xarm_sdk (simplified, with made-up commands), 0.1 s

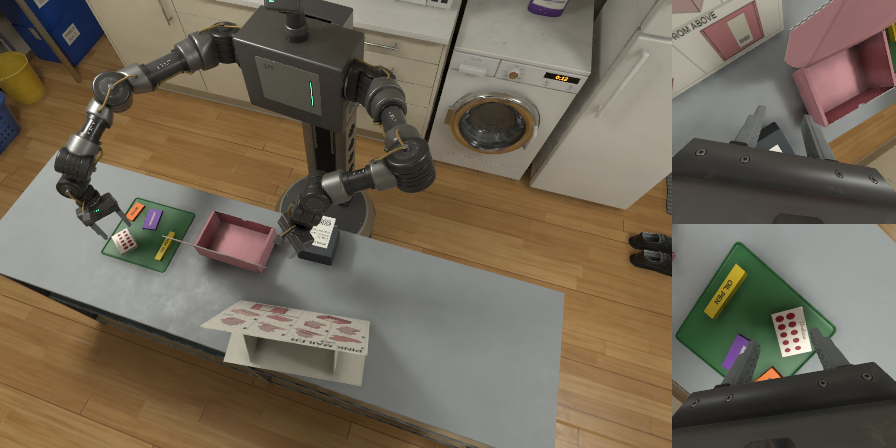R 698 -400 89, 15 28 -95, 87 -50 -1, 71. L 553 179 163, 24 -32 -92, -53 -84 15, 50. Base. Camera 949 548 1261, -42 -21 -88, -41 91 -2
right.set_servo_cartesian([698.4, -399.6, 88.9, -179.5, -18.3, 59.8])
right.set_gripper_position(550)
left.set_servo_cartesian([553.0, 178.7, 162.7, 170.5, -21.5, -28.7])
left.set_gripper_position(388)
base.move(0.0, 0.0, 0.0)

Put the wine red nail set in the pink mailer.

right.set_servo_cartesian([701.1, -404.9, 78.7, -179.8, -18.1, 61.2])
left.set_servo_cartesian([552.2, 179.7, 163.2, 170.5, -21.5, -28.6])
base.move(0.1, 0.0, 0.0)
